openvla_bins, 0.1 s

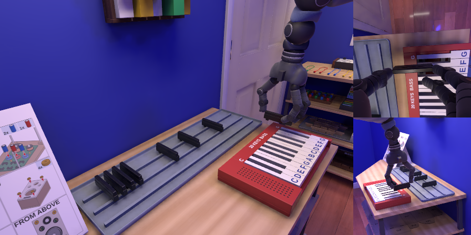R 343 -17 778, -2 88 48, 64 38 -67, 75, tips 0 -54 177, 15 52 178, -15 33 177. Base. Camera 438, -3 -90 -43

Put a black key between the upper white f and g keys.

138 133 124 128 128 128 98 128 129 127 128 126 127 128 126 127 128 128 128
